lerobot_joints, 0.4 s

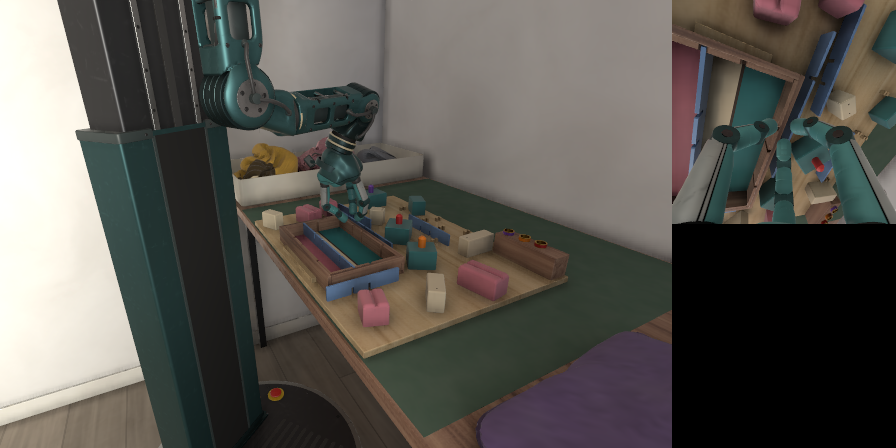R joints -70 -7 99 17 -111 27, 140 255 75, 10 27 -96, 70 67 26, 19, tips 0 -18 153, 15 9 152, -16 9 153. Torso joints 809. Base. Camera 488 -470 374, -44 82 -37, 89 46 -2
{"j1.pos": -70.5, "j2.pos": -7.1, "j3.pos": 99.1, "j4.pos": 17.1, "j5.pos": -111.4, "j6.pos": 27.1, "grip.pos": 13, "thumb_x.pos": 0.0, "thumb_y.pos": -18.0, "thumb_z.pos": 152.6, "index_x.pos": 15.4, "index_y.pos": 8.9, "index_z.pos": 152.5, "middle_x.pos": -15.6, "middle_y.pos": 9.0, "middle_z.pos": 152.7, "t1.pos": 808.6, "forward.pos": 0.0, "left.pos": 0.0, "turn_left.pos": 0.0}

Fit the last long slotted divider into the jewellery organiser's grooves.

{"j1.pos": -64.1, "j2.pos": 2.9, "j3.pos": 86.0, "j4.pos": 34.7, "j5.pos": -111.1, "j6.pos": 57.6, "grip.pos": 13, "thumb_x.pos": 0.0, "thumb_y.pos": -18.4, "thumb_z.pos": 152.6, "index_x.pos": 15.9, "index_y.pos": 8.6, "index_z.pos": 152.6, "middle_x.pos": -16.1, "middle_y.pos": 8.7, "middle_z.pos": 152.4, "t1.pos": 808.6, "forward.pos": -0.1, "left.pos": 0.0, "turn_left.pos": 0.0}
